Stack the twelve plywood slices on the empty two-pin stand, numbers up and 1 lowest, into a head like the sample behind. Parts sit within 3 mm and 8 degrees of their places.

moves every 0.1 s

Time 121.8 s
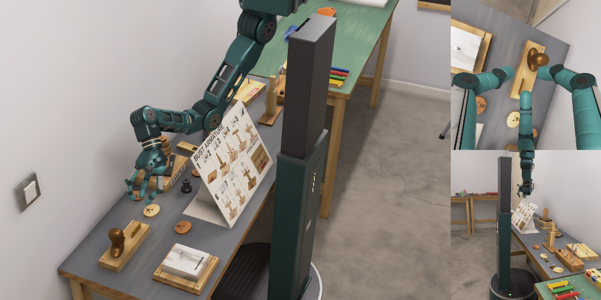C536 R434788595470588464415492553036t500473652i523513652m477513652e484759665

R475521538507492505500
R475527540508492505500
R478531540509492504500
R480533539509492504500
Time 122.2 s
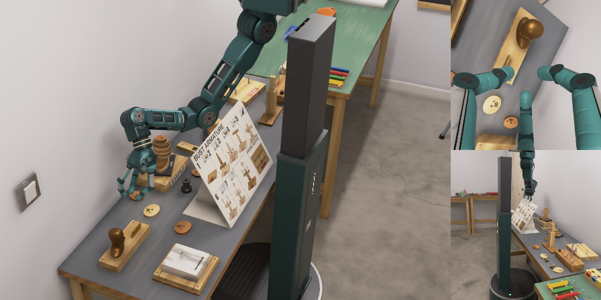C536 R424799612468590471411481541036t500473652i523513652m477513652e480760671

R482534539510493504500
R484534540511494504500
R486534541512494503500
R488533542513494503500
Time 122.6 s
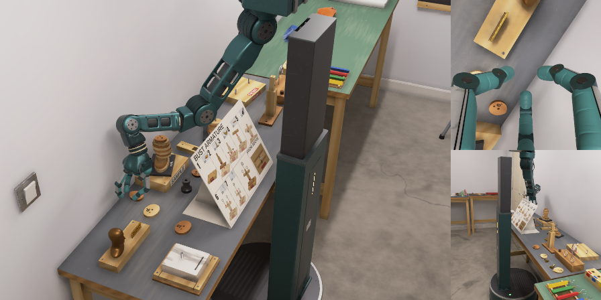C536 R417814628466592481408472529036t500473652i523513652m477513652e479761676

R491532543515494502500
R494530545517494502500
R497527546518495502500
R499524547518496502500
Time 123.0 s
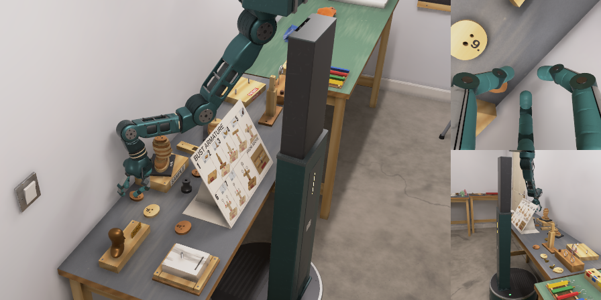C536 R415826648463593500408464513036t500473652i523513652m477513652e478762679

R500520544517497502500
R500515539514497501500
R500510529510498501500
R500507520506499501500
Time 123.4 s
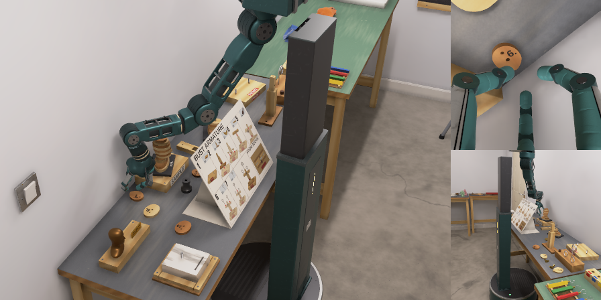C536 R415832663462591515408461503036t500473652i523513652m477513652e480763681

hold
R499501503
hold
R500500500
Rt500503500i498499500m502499500
R500507500501500500500t500508500i493496500m507496500
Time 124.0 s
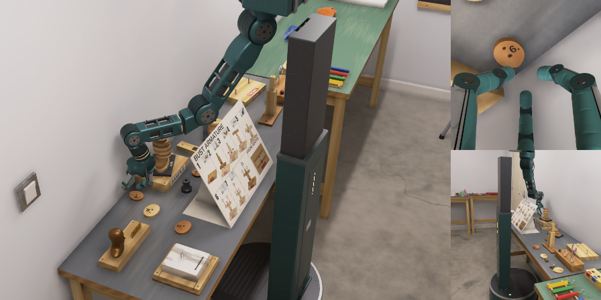C536 R414832664461591516408460503034t500475652i522513652m478513652e480764682

R500514500t500502500i498499500m502499500
R500518500t500505498i493496497m507496497
R500519499t500504500i497498500m503498500
R500516500i497498501m503498501
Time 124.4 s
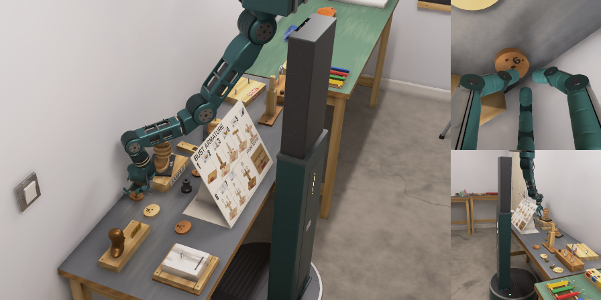C536 R414840664461590517408460502020t500482652i516509652m484509652e479762681

R500511500t500503501i498499501m502499501
R500507500t500502499i498499499m502499499
R501507500t500505498i492496496m508495496
Rt500507497i488493494m512493494
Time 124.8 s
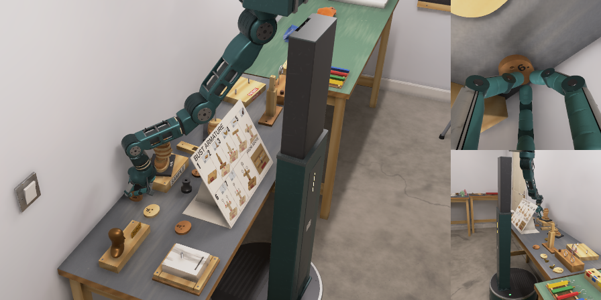C536 R415843664461590517408460502007t500489649i511506650m489506650e477761680

R500504499t500506498i488493494m512493494
R502502494
R505501488t500492504i506504504m493504504
R507501484t500492504
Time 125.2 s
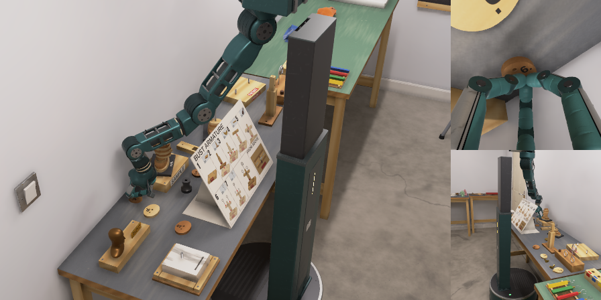C536 R415843661461590517408460502003t500491649i509505650m491505650e478761679

R508501483t500492504
R508502484t500491504
R507501487t500487505i504502501m497502501
R504495492t500484505i504502500m496502500
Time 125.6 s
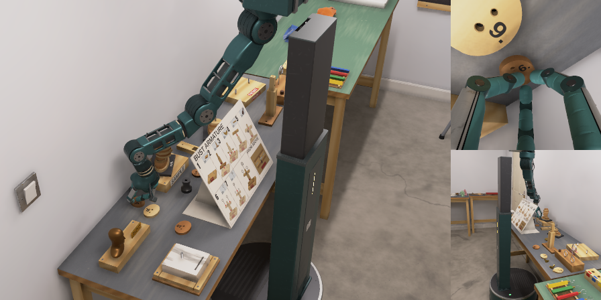C536 R418842656461590517409460502014t500488650i514508652m486508653e478761676

R502489497t500485505m498501500
R501482500500500499500t500481503i506504500m494503500
R501478500t500493501i503502500m497502500
R500480500t500498498i506504500m493504500
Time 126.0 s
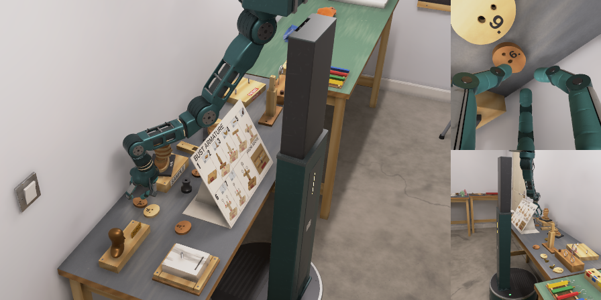C536 R418835655461591517408461502033t500470654i519511652m481511652e481762677

R501486500t500502498i505503500
R500492500
R500497500m498501500
Rt500501500
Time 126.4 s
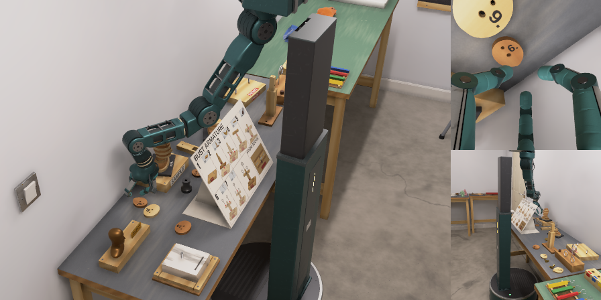C536 R418832655461591517408461502039t500472652i524514652m476514652e481763677

hold
R499499500t500498500i503502500m497502500
R496494496497501500500t500491500i508505500m492504500
R492490491493503499500t500490500i509505500m491505500
R490488482487507499500
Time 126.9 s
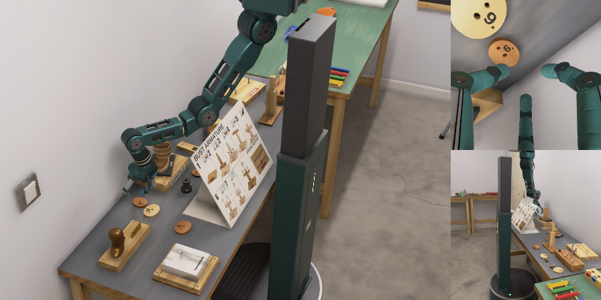C536 R417830653462592514408461505053t500465653i530517652m470517652e480762678

R490490475482511499500t500497500
R493494469479516499500
R498498468479521498500
R502500472482525496500
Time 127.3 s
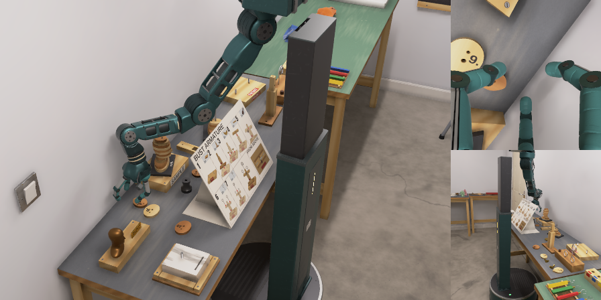C536 R414827641465594497412468535060t500462653i533519652m467519652e478761678

R505502479487527493500
R507503487491528491500
R508504494495528490500
R509505502498529488500
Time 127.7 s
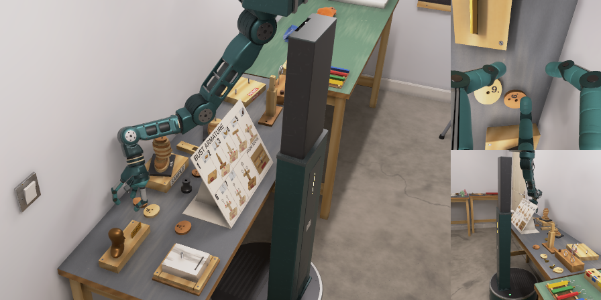C536 R417828635474597496431485570060t500462653i533519652m467519652e478761679

R509507510500529488500
R508508522500529488500
R506509532499527488500
R503508537498523490500
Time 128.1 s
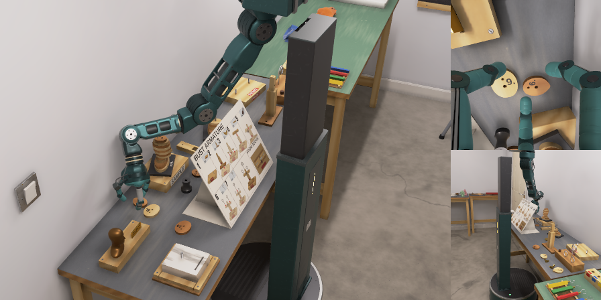C536 R421832643492600502463495593060t500462653i533519652m467519652e479763683

R502507536498519493500
R501505528498513496500
R500504518499508498500
R500502508499503499500
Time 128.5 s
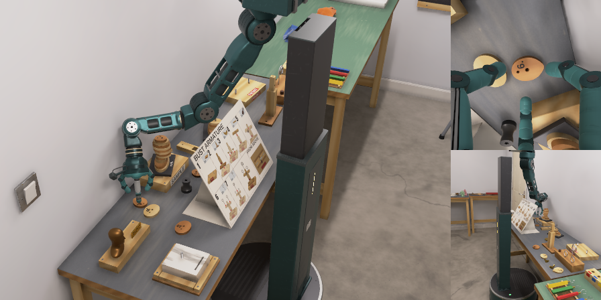C536 R421834654500600500482500598060t500462653i533519652m467519652e481766689

hold
hold
hold
R500508501
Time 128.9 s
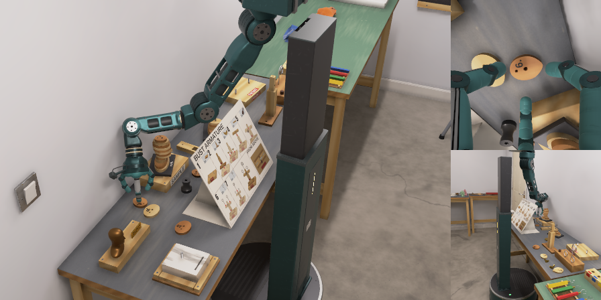C536 R421834655500600500483500598060t500462653i533519652m467519652e481766690

R500517501501500500500
R500522500
R499522499t500503500i498499500m502499500
R499518500t500503499i497498499m504498499
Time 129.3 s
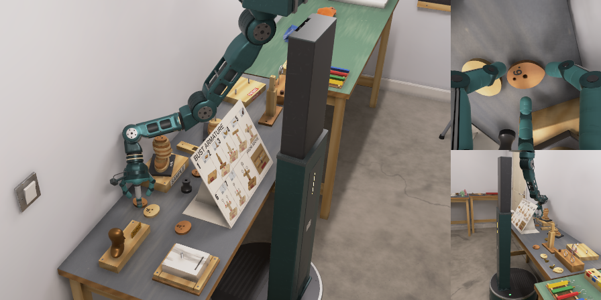C536 R421842655500600501483499599059t500462653i533519652m467519652e479764689

R500512501t500507498i492495498m508495498
R500506501t500501500i499500500m501499500
Rt500504499i496497499m504497499
Rt500498501i502501501m498501501
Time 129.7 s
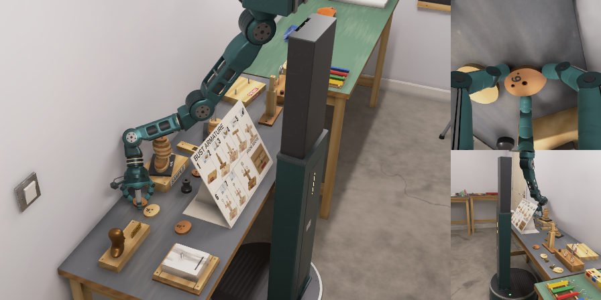C536 R421845655500600501483499598050t500467652i529517651m471516652e477763689

Ri500500501
Rt500502500i497498500m503498500
Rt500507498i491495497m509495497
Rt500511497i487492495m514492495
hold
R500496500
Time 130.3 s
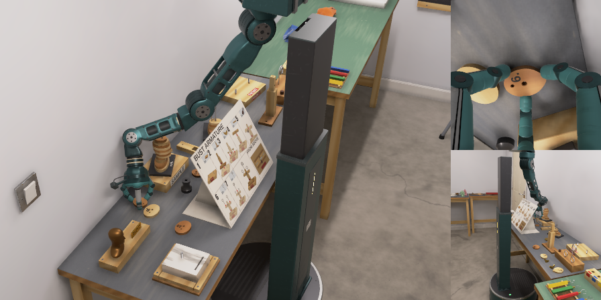C536 R421845655500600500483500599046t500468651i527515651m473516651e477763689

R500490500
R500483500
R500481500
R500484500
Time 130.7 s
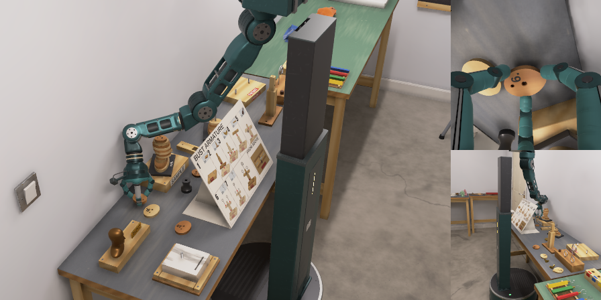C536 R421840655500600501483499598046t500468652i527515651m473516651e480765690

R500489500
R500495500
hold
hold
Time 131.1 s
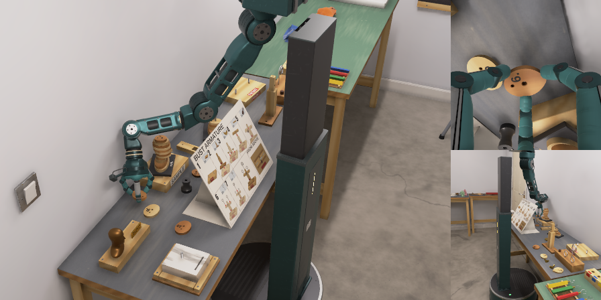C536 R421837655500600501483499598046t500468652i527515651m473516651e480766690

hold
R501491495500498501500
R502482489501496502500
R501474478502490505500
R500470469502484507500
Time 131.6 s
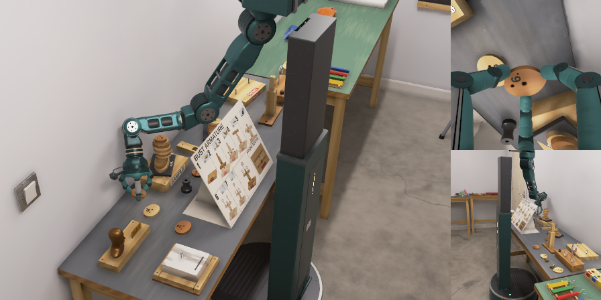C536 R421831651497600502476498597046t500468652i527515651m473516651e482766688

R496470462501477509500
R494475462500471510500
R492481468500468511500
R492486475499467511500
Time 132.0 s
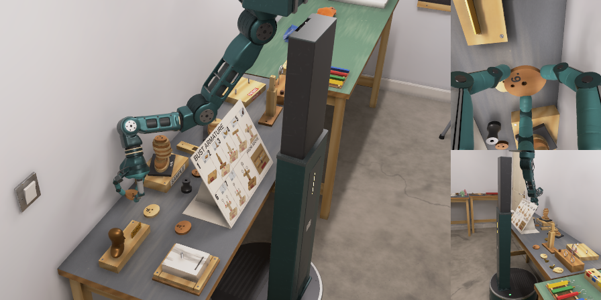C536 R419820636482598498442491581046t500468652i527515651m473516651e479762680

R492490481499467511500
R493492485500467511500
R493494488502467510500
R493495490504467510500
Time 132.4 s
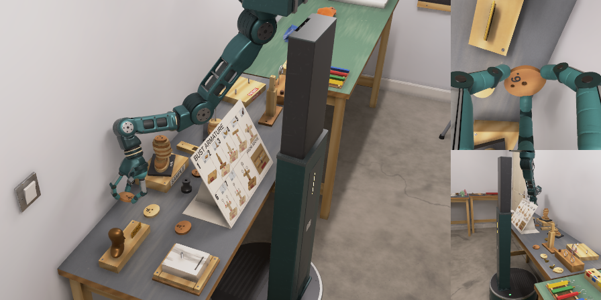C536 R416817629470595487414479546046t500468652i527515651m473516651e476758676

R492496490505467510500
R492497492506468510500
R492496493508468510500
R493496494509468510500
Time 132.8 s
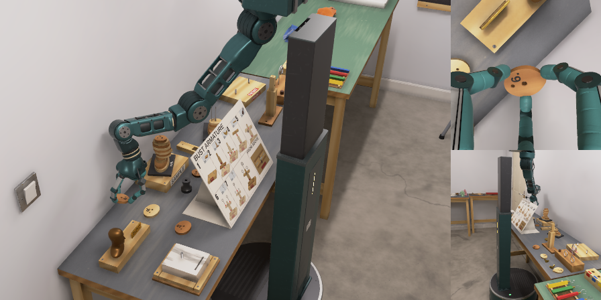C536 R412815625464591480407464501046t500468652i526515651m473516651e473754671

R494496495509468510500
R494496496510468510500
R495494497511469510500
R495493498512469510500
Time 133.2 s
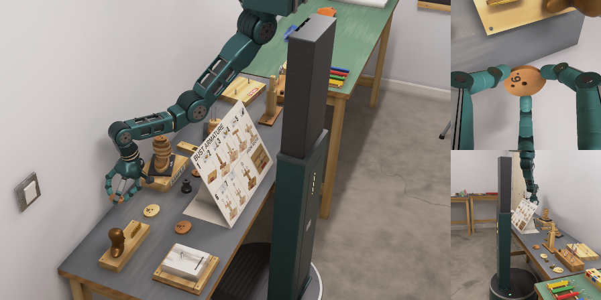C536 R409813623462589476423454456046t500468652i526515651m473516651e473751667

R495491499513469510500
R495490501513469509500
R496489502513469509500
R496489503514470509500
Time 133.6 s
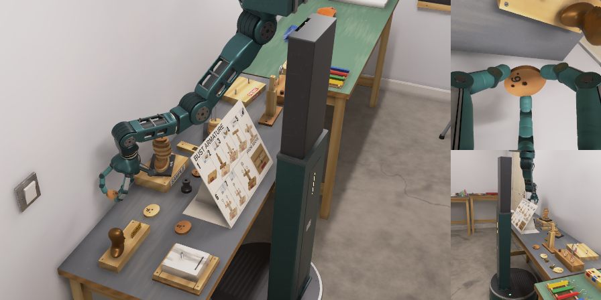C536 R407809624461588474457458420046t500468652i526515651m473516651e475752664

R497488503514470509500
R497487504514470509500
R497487504513472508500
R498489503511475507500
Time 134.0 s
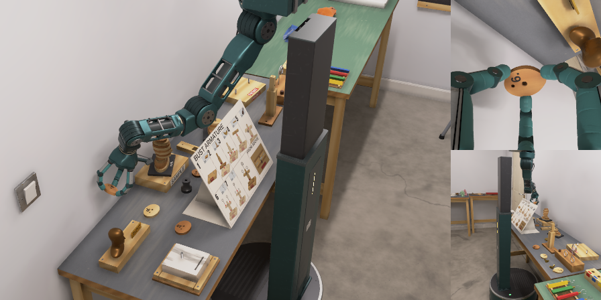C536 R406804625461588475499472404046t500468652i526515651m473516651e479755664

R498492502508482505500i489494497
R499495502506488504500
R499497501503494502500
hold
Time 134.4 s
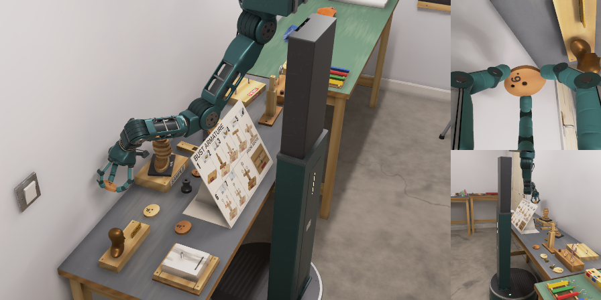C536 R405801626460588475520482404046t500468652i526515652m473516651e481757665

hold
hold
B499500502
B498500510
B495500522
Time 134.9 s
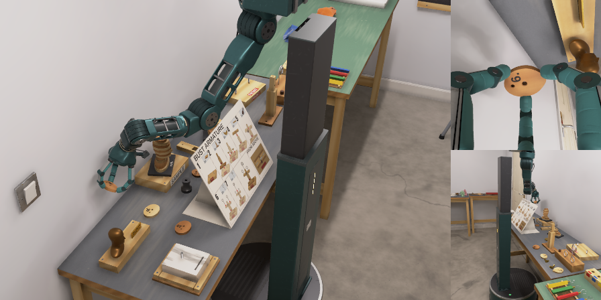C536 R406802624461588475521482404046t500468652i526515652m473516651e482757664

B493500535
R502499498 B490500545
B488499555
B486499563
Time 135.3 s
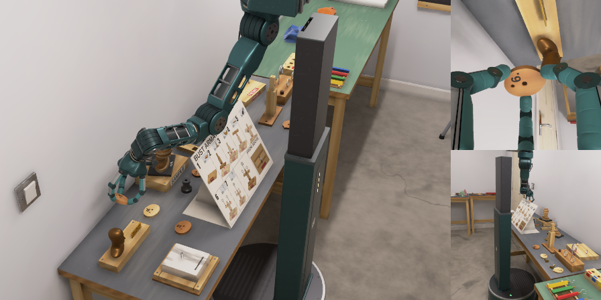C536 R419801606464588470532482407046t500468652i526515652m473516651e489757655

R501500499 B485499570
B484499575
B483499580
B482499582
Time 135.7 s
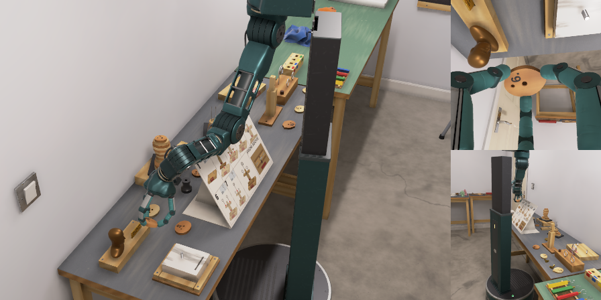C536 R447802579471588463551482416046t500468652i526515652m473516651e505757642

B482499582
B482499581
B483499578
B484499573
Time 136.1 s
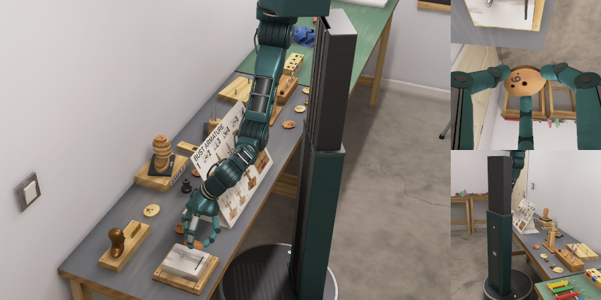C536 R483802557480588458569482430046t500468652i526515652m473516651e524757632

B486499566
B488499558
B490499549
B492499538
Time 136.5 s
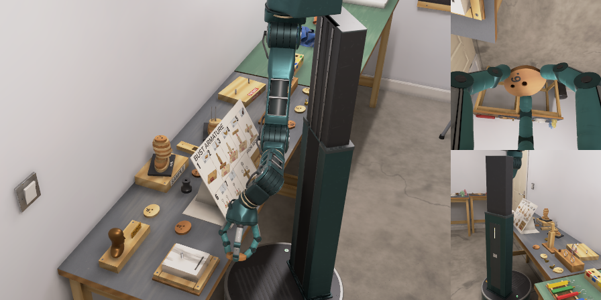C536 R512802547488588455580482443046t500468652i526515652m473516651e540757627

R498500501 B494499526
B497500514
R497500501 B496500507
B489499511
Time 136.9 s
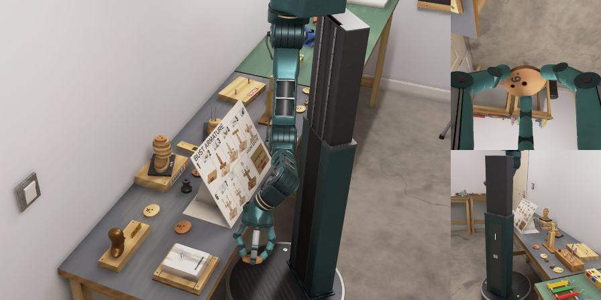C536 R521801545490588454583482447046t500468652i526515652m473516651e545757627

B477499522
R505499500 B465499534
B454498543
B445497553
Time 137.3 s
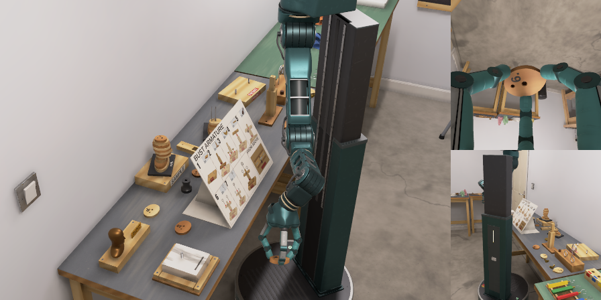C536 R546802545495589454587481455046t500468652i526515652m473516651e563757630

R504498502 B438497560
B434496563
B432496567
B432496568
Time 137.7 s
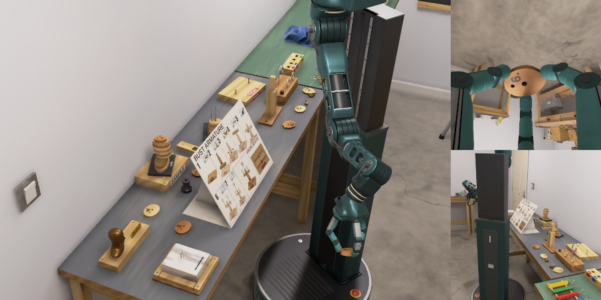C536 R598802555503589454594482472046t500468652i526515652m473516651e599757641

B434496564
B439496560
B447497552
B456498542
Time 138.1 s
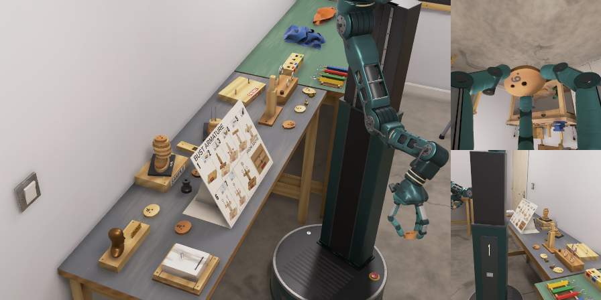C536 R646801573511588455598482489046t500468652i526515652m473516651e631757657

B467498532
B479499521
R496501498 B491499508
R496501497 B498499495
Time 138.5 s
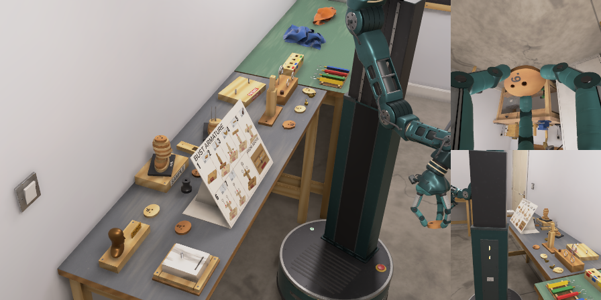C536 R662801582514588455598482495046t500468652i526515652m473516651e642757665

B498499483
B496499470
R499499501i488494495m511492496 B493499456
B491500444
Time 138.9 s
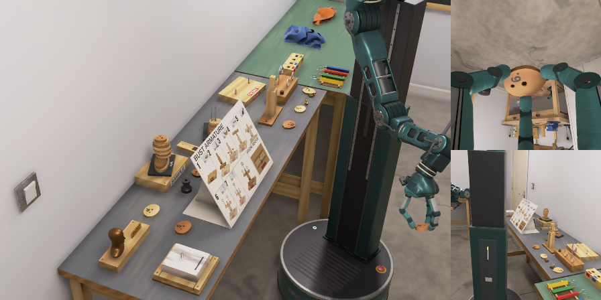C536 R650802580511589455598482488046t500468652i526515652m473516651e638757665

R500499502 B489500433
R499500500 B488500425
R498501499 B487500419
B487500416
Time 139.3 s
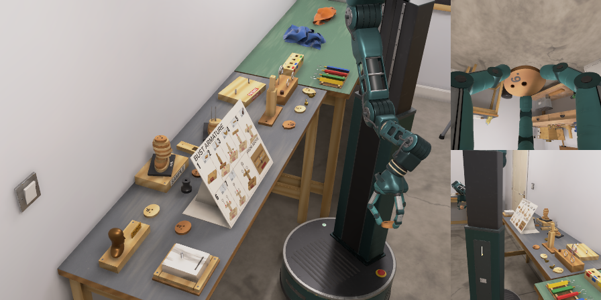C536 R624802582502588453593482469046t500468652i526515651m473516651e628757668

B487500415
R500499501 B487500417
B487500423
B489500429
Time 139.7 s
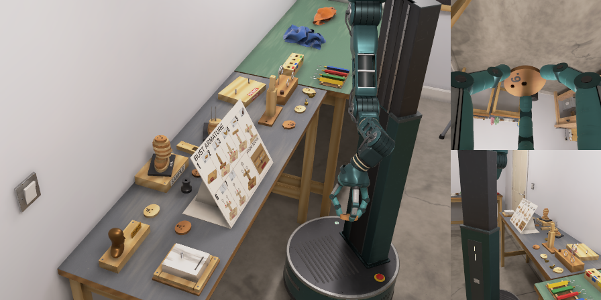C536 R594801591492588454584482449046t500468652i526515651m473516651e617757674

Ri489495496m511492496 B491500439
B492500451
R501500499 B494500465
Ri489495496m511492496 B496499479
